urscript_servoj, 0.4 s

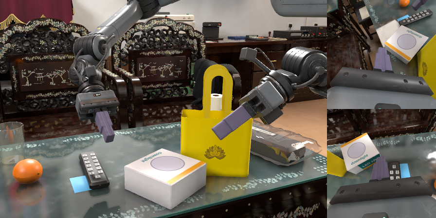R joints 55 59 -82 70 -30 37 -139, 569 -327 111, 34 75 -56, 91 -41 0, 0. L joints 0 -9 -19 105 -20 -56 152, 522 -61 167, 62 -53 -58, -78 -53 -35, 0. Torso joints 313. Base. Camera 1077 217 386, -77 -58 -28, -60 80 0
servoj([0.9582, 1.0348, -1.4267, 1.2299, -0.5153, 0.6525, -2.4181]) # right
rq_move(255) # right
servoj([0.0051, -0.1631, -0.3403, 1.8306, -0.3548, -0.9754, 2.6597]) # left
rq_move(255) # left
set_torso([0.313])
set_base([0.000, 0.000, 0.0000])

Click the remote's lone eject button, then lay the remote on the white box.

servoj([0.9487, 1.0505, -1.4253, 1.2103, -0.5080, 0.6751, -2.4221]) # right
rq_move(146) # right
servoj([0.0050, -0.1633, -0.3414, 1.8302, -0.3533, -0.9750, 2.6593]) # left
rq_move(254) # left
set_base([0.000, 0.000, -0.0001])
